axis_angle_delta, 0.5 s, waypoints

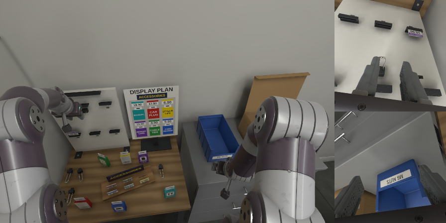R 338 -313 975, 43 -19 -88, 40 92 0, 94. L 614 324 1124, 50 9 -86, -4 100 8, 36. Base. Camera 25 -12 1653, 73 -10 -68, -14 -99 0

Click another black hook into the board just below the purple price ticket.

right position: 0.0 0.0 0.0
left position: -12.0 6.4 -14.4; rotation: 0.86 -0.34 0.38 10.1
base: 0.0 0.0 0.0
